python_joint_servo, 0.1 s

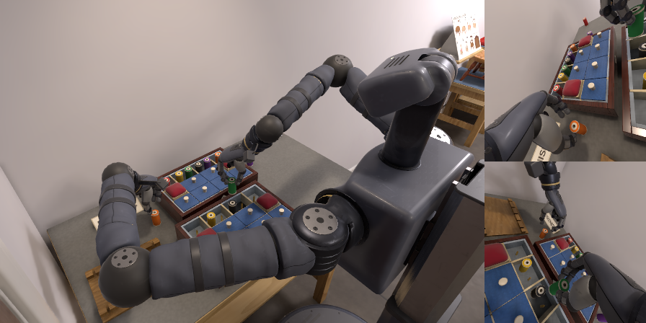R joints 111 6 -102 108 -110 66 -97, 442 125 153, -1 0 -100, 88 47 -1, 17, tips 15 30 124, 25 61 126, 6 63 125, -10 43 56, -22 42 50. L joints 94 67 -99 90 111 -52 -33, 568 336 90, 0 0 -100, -67 74 0, 38, tips 15 -20 125, 23 -73 126, 6 -73 126, -10 -40 66, -21 -39 59. Torso joints 647. Base. Camera -129 578 776, 60 -52 -60, -65 -76 0
right.servo_j([1.942, 0.097, -1.776, 1.884, -1.921, 1.151, -1.694])
right.gripper.move(0.017)
right.move_thumb(0.015, 0.030, 0.124)
right.move_index(0.025, 0.061, 0.126)
right.move_middle(0.006, 0.063, 0.125)
right.move_ring(-0.010, 0.043, 0.056)
right.move_little(-0.022, 0.042, 0.050)
left.servo_j([1.634, 1.176, -1.724, 1.568, 1.934, -0.905, -0.579])
left.gripper.move(0.038)
left.move_thumb(0.015, -0.020, 0.125)
left.move_index(0.023, -0.073, 0.126)
left.move_middle(0.006, -0.073, 0.126)
left.move_ring(-0.010, -0.040, 0.066)
left.move_little(-0.021, -0.039, 0.059)
torso.move(0.647)
base.move(0.000, 0.000, 0.000)

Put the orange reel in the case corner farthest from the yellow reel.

right.servo_j([1.922, -0.004, -1.763, 1.816, -1.938, 1.141, -1.690])
right.gripper.move(0.003)
right.move_thumb(0.016, 0.041, 0.121)
right.move_index(0.023, 0.054, 0.124)
right.move_middle(0.006, 0.058, 0.123)
right.move_ring(-0.011, 0.044, 0.055)
right.move_little(-0.021, 0.041, 0.051)
left.servo_j([1.633, 1.176, -1.722, 1.568, 1.939, -0.910, -0.589])
left.move_ring(-0.010, -0.041, 0.066)
